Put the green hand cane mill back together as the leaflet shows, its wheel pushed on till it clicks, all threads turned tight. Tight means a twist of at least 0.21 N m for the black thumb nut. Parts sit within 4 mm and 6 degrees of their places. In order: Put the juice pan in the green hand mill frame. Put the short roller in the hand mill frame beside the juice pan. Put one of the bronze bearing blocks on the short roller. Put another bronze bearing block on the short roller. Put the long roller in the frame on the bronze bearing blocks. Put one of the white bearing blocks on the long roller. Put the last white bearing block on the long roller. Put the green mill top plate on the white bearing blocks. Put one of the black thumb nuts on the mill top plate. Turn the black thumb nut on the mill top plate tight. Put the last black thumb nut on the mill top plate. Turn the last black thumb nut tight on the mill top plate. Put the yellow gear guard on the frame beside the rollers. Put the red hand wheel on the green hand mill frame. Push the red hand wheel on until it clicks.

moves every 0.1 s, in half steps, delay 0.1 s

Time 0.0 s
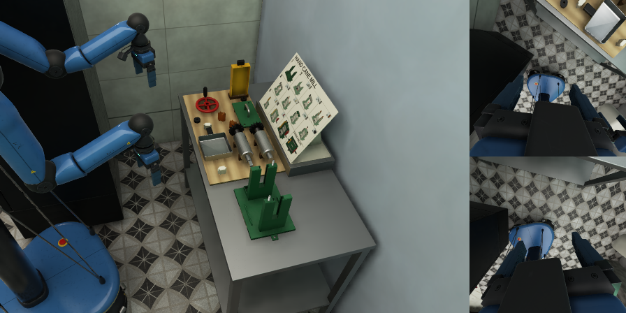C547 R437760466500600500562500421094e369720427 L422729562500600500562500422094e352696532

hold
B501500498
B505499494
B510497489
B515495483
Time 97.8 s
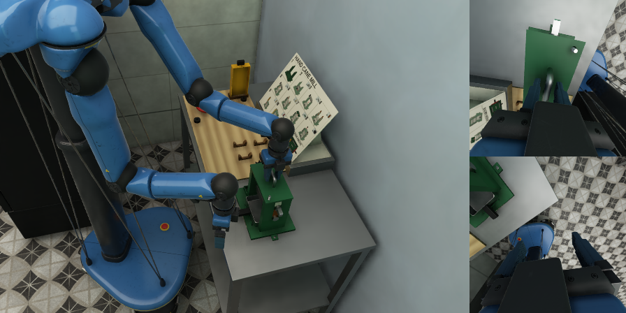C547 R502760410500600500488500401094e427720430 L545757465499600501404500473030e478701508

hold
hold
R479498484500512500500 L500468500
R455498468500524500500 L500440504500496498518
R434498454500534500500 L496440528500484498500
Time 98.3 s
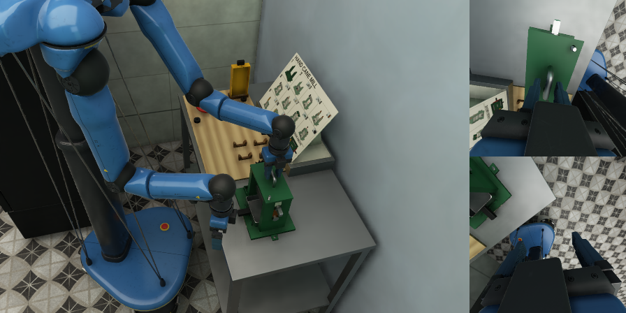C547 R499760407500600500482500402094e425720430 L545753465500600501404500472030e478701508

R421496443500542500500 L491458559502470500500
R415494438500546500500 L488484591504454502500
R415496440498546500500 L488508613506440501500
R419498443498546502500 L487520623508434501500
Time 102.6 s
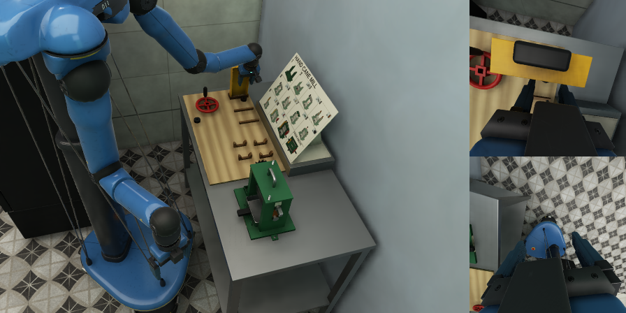C547 R465766383500600500427500432094e412726439 L526784636492595530596500527048e470712570

R500542500e500540500 L500540500e500540500
R500540500e500540500 L500540500e500540500
R500538500e500540500 L500540500e498542500
R500530500e502542498 L500530500e496544498
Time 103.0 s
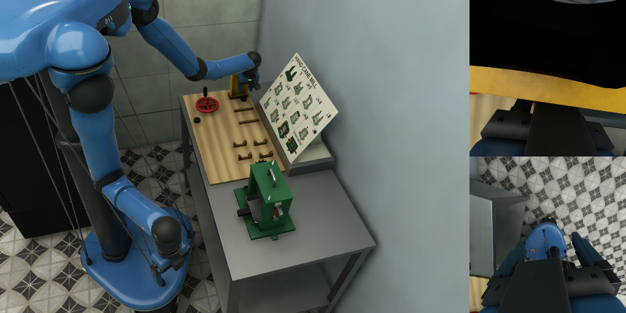C547 R465776383500600500427500432094e412735439 L526794636492595530596500527048e470721570

R500514500e502528498 L500514500e496532498
hold
hold
R498502500
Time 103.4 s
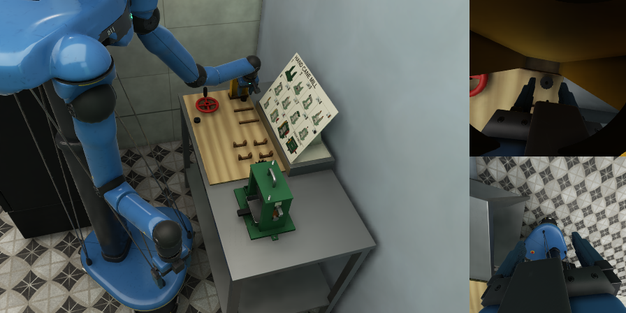C547 R465780383500600500427500432094e412741439 L526798636492595530596500527048e470727570

hold
L500502500
L500516500
L498534498
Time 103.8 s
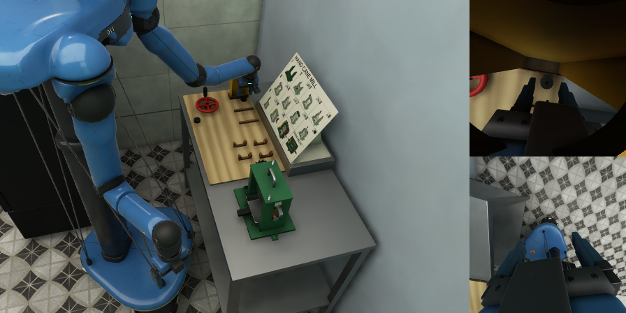C547 R465780383500600500427500432094e412741439 L526798636492595530596500527048e470727570

L498542498
L498540498
L500526500
hold
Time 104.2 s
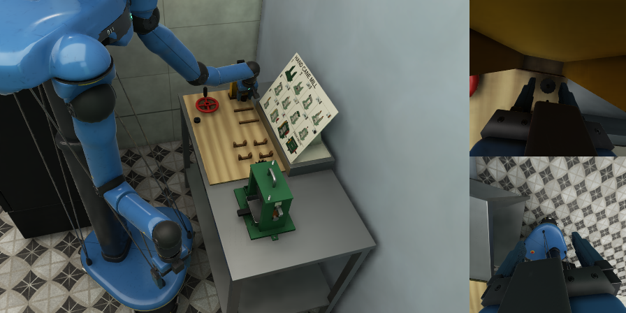C547 R465780383500600500427500432094e412741439 L526807635491595530596500527048e471726571

hold
L498500498500498498460
L498500498500498500460
L498500500500500500460
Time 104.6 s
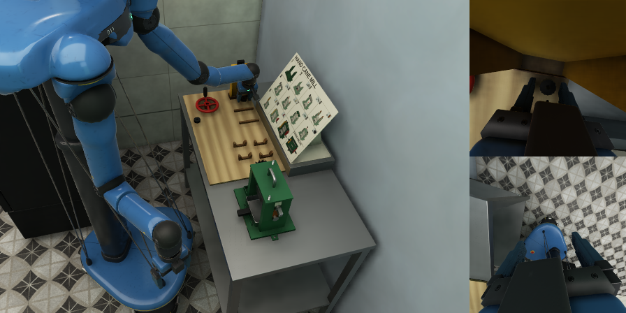C547 R465780383500600500427500432094e412741439 L526808635492595530596499528048e472725571

L500498500500500500460
L500500500
hold
L500498500
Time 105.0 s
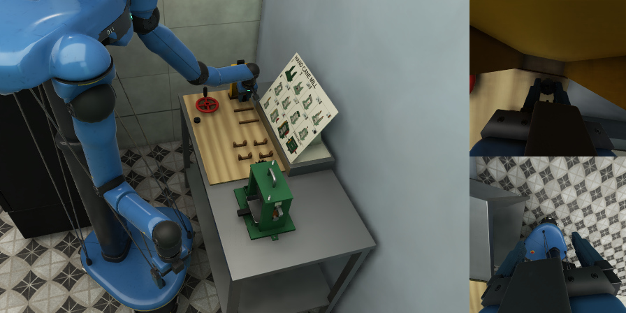C547 R465780383500600500427500432094e412741439 L526808635491595530596500528029e472725571

L500484500
L500464500
L500456500
L498460500
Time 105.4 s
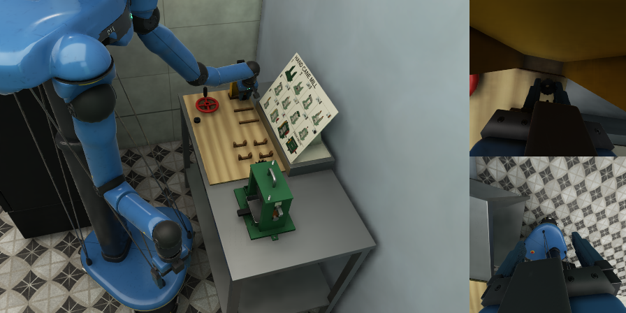C547 R465780383500600500427500432094e412741439 L526804635492595530596500528029e471726570

L498476500
L500490500
hold
hold
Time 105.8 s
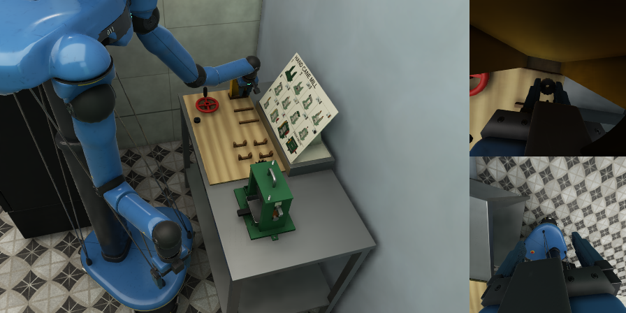C547 R465780383500600500427500432094e412741439 L526798635491595530596500528029e469727569

L501470494
L502440480
L503432448500504500500
L505438416500508500500
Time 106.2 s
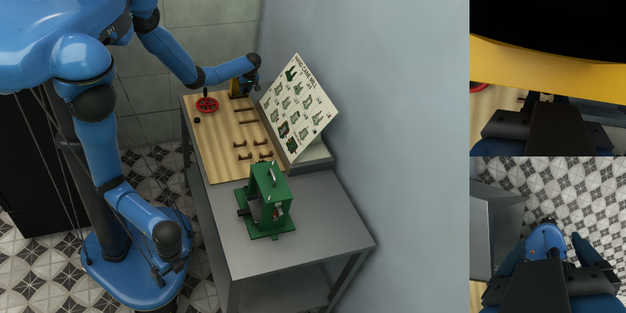C547 R465780383500600500427500432094e412741439 L526792633492595530596499528029e468729567

R500500498 L507452394498510500500
L508464384498508502500
L508470382498508502500
L510472382498510502500
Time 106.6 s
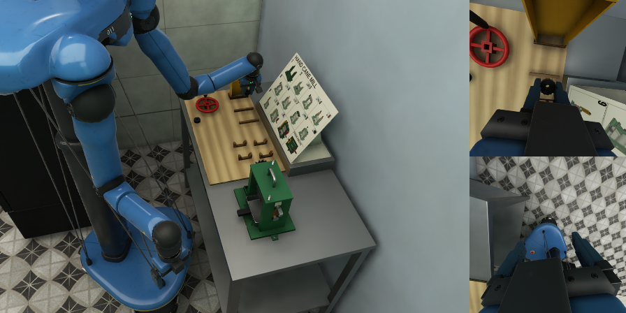C547 R465780383500600500427500432094e412741439 L528781612494595530598499522029e462734556

L510472382498510500500
L509470380498510500500
L509470380498510498500
L510470382498510496500
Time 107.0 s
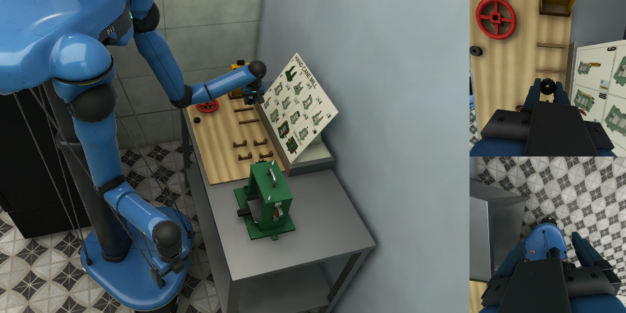C547 R465780383500600500427500432094e412741439 L530774586497595530599499514029e458737547

L512470383499512492500
L515470381499514488500
L515470381497514486500
L513468381495514486500
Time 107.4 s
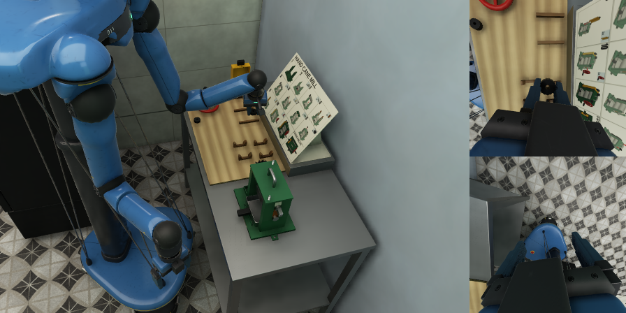C547 R465780383500600500427500432094e412741439 L533767560505595530600493505029e455738540

L513468381495514486500
L513470381493514485500
L515470379491514487500
L515468379491514487500
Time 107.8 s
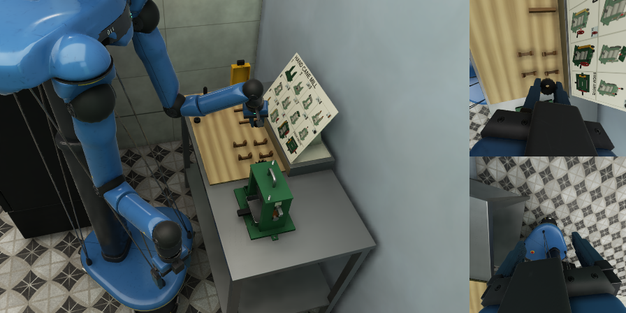C547 R465780383500600500427500432094e412741439 L536760534519595526598481495029e454738534

L513468379491514489500
L511468378491514493500
L511470378490512495500
L511470378490512495500
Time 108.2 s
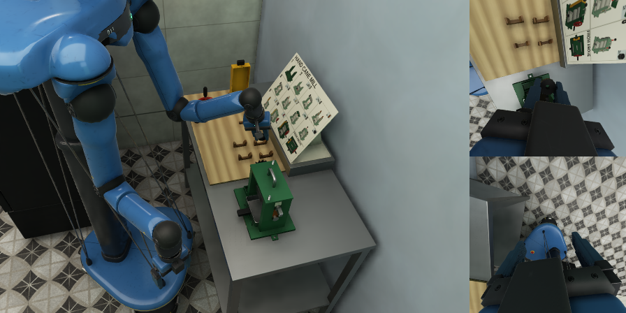C547 R465780383500600500427500432094e412741439 L538753508529594518595473487029e458736527

L511468378492512495500
L511468380492512497500
L511468380494512499500
L508468382498510502500
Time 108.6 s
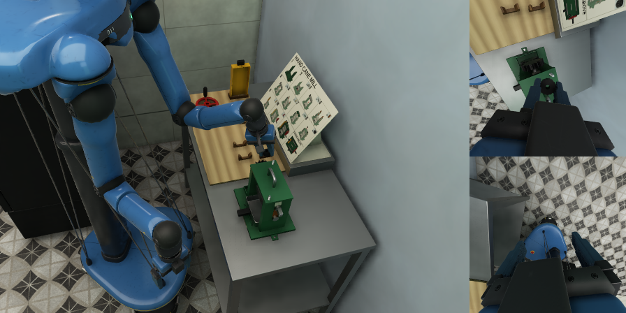C547 R465780383500600500427500432094e412741439 L541746482533594510593470480029e465731515

L506474382501508508500
L506486388507506513500
L504508414515502517500
L499528442520498522500
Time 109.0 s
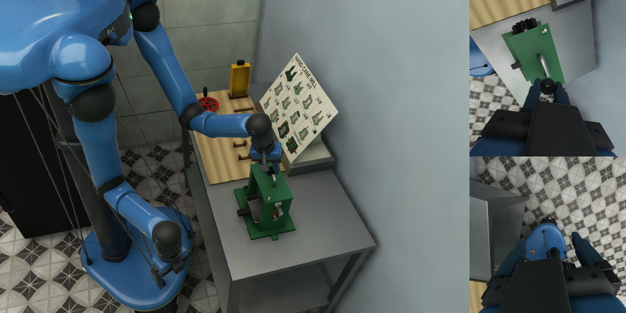C547 R465780383500600500427500432094e412741439 L542741456528595510593476474029e474720499

L498536456522494524500
L499542470518494520500
L497546486513496513500
L496536498507498507500
